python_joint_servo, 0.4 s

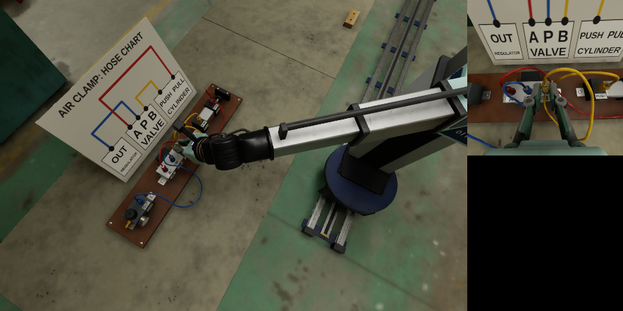R joints 49 83 184 180 -37 -52 56, 580 -785 100, -1 -72 -70, -100 0 0, 15. Torso joints 689. Base. Camera 773 -520 793, -34 -14 -93, -49 87 4
arm.servo_j([0.864, 1.450, 0.184, 0.180, -0.641, -0.901, 0.974])
arm.gripper.move(0.015)
torso.move(0.689)
base.move(0.000, 0.000, 0.000)

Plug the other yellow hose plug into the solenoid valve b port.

arm.servo_j([0.868, 1.445, 0.184, 0.180, -0.630, -0.891, 0.974])
arm.gripper.move(0.000)
